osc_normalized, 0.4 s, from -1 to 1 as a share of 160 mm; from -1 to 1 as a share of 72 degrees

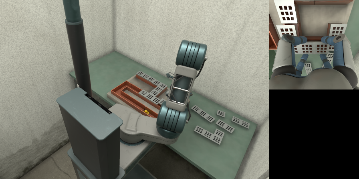R 438 -35 93, 0 0 -100, 71 -70 0, 67, tips 0 -43 157, 44 0 157, 0 43 157, -44 0 157. Base. Camera -361 -329 857, 59 47 -66, 66 -75 6

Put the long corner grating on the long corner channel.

[-0.014, -0.001, -0.024, 0.006, -0.001, -0.011, 0.35, 0.000, -0.006, 0.000, 0.013, 0.000, 0.007, 0.000, 0.019, 0.006, -0.013, 0.000, 0.007, 0.000, 0.000, 0.000]
